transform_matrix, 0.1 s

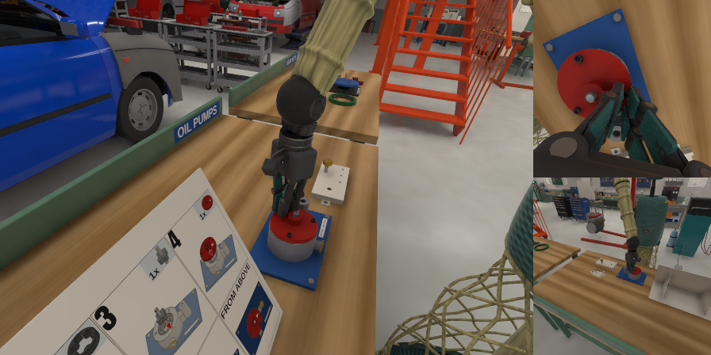R 631 -70 90, 0 0 -100, 67 -75 0, 9. Base. Camera 633 423 477, 8 -83 -55, -99 -14 8
matrix: 0.745 0.667 -0.001 0.631 0.667 -0.745 0.003 -0.070 0.001 -0.003 -1.000 0.090; gripper: 0.009
base: 0.000 0.000 0.000

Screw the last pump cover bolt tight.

matrix: 0.576 0.817 -0.002 0.633 0.817 -0.576 0.003 -0.071 0.001 -0.003 -1.000 0.091; gripper: 0.019
